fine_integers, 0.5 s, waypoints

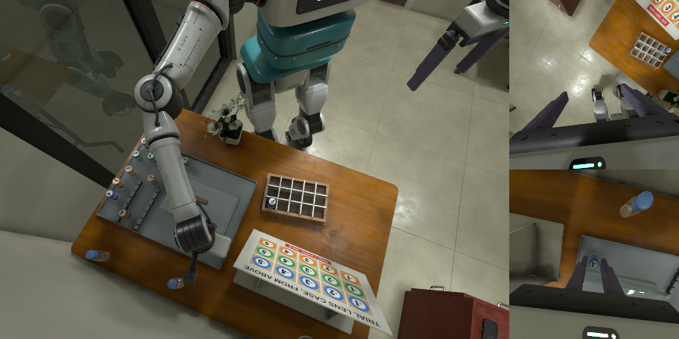R 536 -500 51, 0 0 -100, -65 -76 0, 32. L 420 133 379, 0 0 -100, 0 -100 0, 128. Base. Camera 652 -419 852, -34 15 -93, 38 93 1
53597,-50041,5062,-29433,10915,41,3157,41979,13311,37933,31412,15,2,12800,0,0,0

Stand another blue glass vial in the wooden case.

53636,-50037,5133,-29423,10795,-60,957,42018,13268,37923,31412,17,1,12800,16,-10,-4
